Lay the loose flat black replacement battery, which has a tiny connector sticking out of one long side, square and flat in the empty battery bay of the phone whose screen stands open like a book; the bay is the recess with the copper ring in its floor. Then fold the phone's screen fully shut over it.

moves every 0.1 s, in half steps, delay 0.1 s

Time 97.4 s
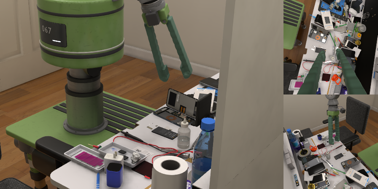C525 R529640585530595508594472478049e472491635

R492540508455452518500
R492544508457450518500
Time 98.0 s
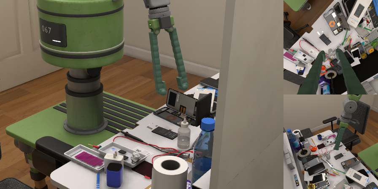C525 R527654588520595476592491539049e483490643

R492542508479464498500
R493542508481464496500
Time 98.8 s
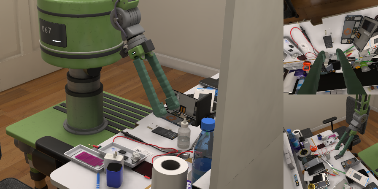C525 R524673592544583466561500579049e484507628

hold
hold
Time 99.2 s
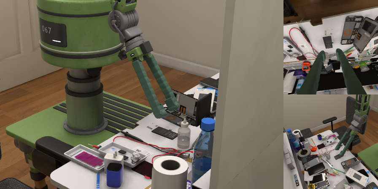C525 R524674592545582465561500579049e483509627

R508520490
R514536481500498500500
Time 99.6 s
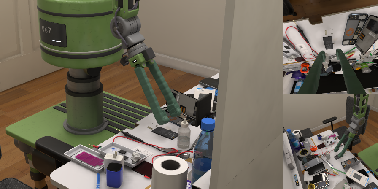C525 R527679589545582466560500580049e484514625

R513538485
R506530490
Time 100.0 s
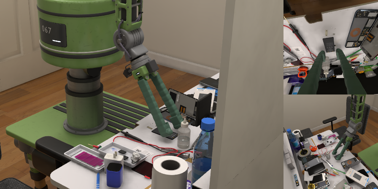C525 R529688586545582466560500580049e487523622

R500514500
hold
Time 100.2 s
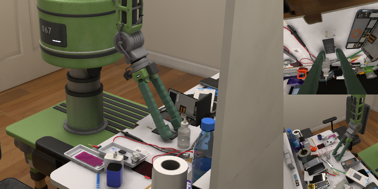C525 R529689586545582466560500580049e487525621

R500506500
hold
hold
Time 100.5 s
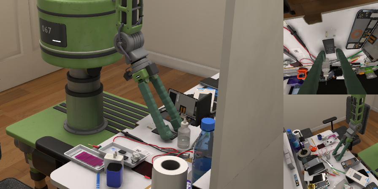C525 R529690586545582466560500580048e487525621

R500504498
R500502498500500500490
R500502498500500500490
R500502498502500500490
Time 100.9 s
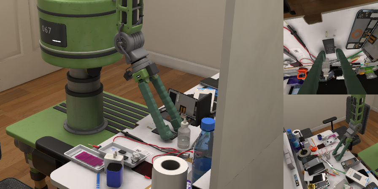C525 R529689586545582466560500580048e488525621

hold
R498502498500500500500
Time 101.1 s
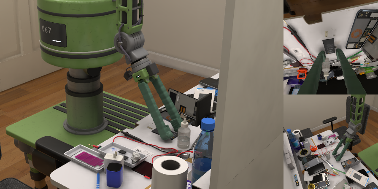C525 R529689586545583466560500580048e487525621

R500502502500500500490
hold
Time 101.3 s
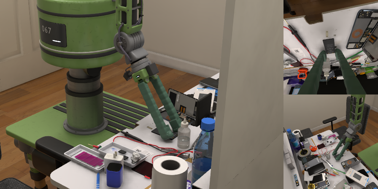C525 R529689585545583466560500580038e487525621

hold
R500502500500500500497
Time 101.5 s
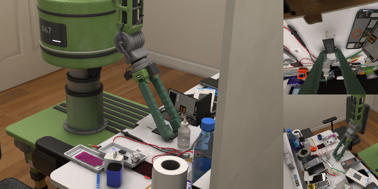C525 R529689586545583466560500580038e488525621

hold
R500502500
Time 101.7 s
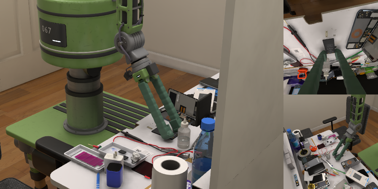C525 R529689586545583466560500580037e488525621

R497502495
R492502490
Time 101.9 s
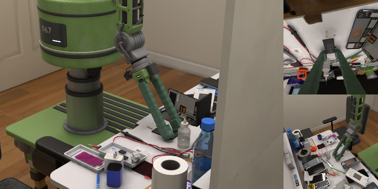C525 R529689585545583466560500580037e488525621

R484502481
R477502472
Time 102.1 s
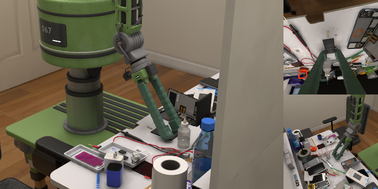C525 R528689584545583466560500580037e487525621

R467502472
R459502482
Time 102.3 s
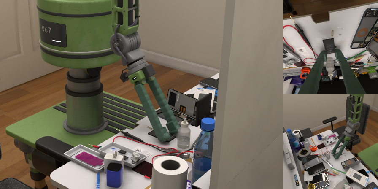C525 R525689581545583466560500580037e484525619

R456502504
R456502522
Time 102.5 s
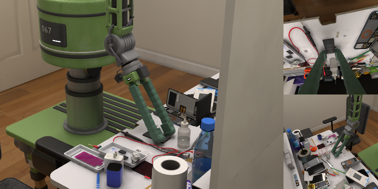C525 R521689580545583466560500580037e480525617

R455502530
R456502532
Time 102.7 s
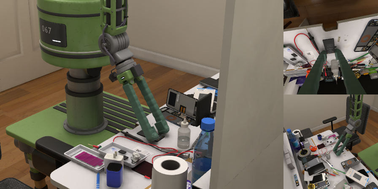C525 R516689583545582466560500580037e477525616

R458502534
R458504532
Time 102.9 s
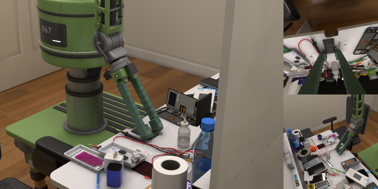C525 R511689586545582465560500580037e474525615

R461504529
R467504526
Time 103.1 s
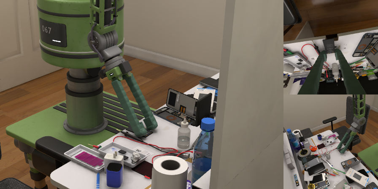C525 R507689589545582465561500580036e472525614

R476504520
R485504514502498500504
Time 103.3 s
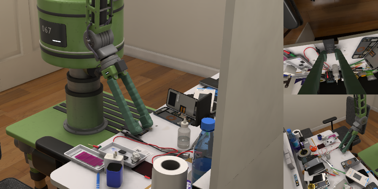C525 R503689592545582465561500580036e469525613

hold
hold
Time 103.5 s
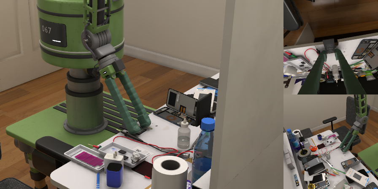C525 R502689593546582466560500580036e467525612

hold
R498502500
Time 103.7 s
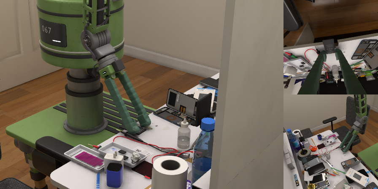C525 R502689593546582466560500580040e467526612

R497494503
R493488506500502500508
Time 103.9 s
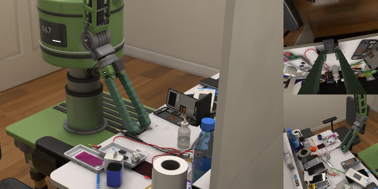C525 R502689593546582466560500580040e467525612

R481488514
R468494523500500500500
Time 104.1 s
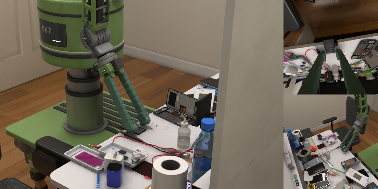C525 R501688594545582466560500580048e467524612

R461500527
R465502526
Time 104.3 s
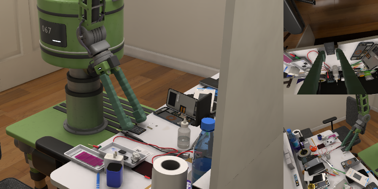C525 R497687597545582466560500580048e464524611

R476506520
R484510512
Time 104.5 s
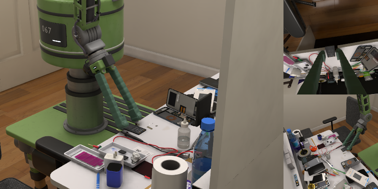C525 R493688600545582466560500580048e460525610

R491514506
R497512503
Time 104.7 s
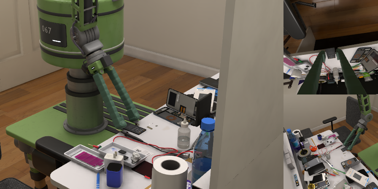C525 R491689601545582466560500580048e459526609

R500508500
hold
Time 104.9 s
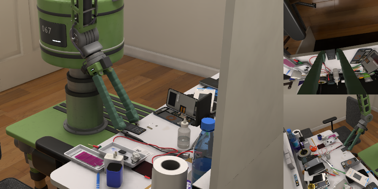C525 R491690601546582466560500580048e458528608

hold
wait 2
R500500500500500500480
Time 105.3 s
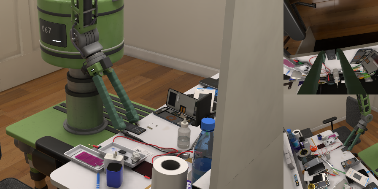C525 R491690601545582466560500580048e458528608

hold
hold
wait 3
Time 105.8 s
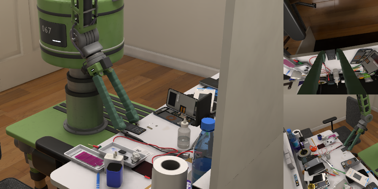C525 R491690601545582466560500580047e458528608

hold
hold
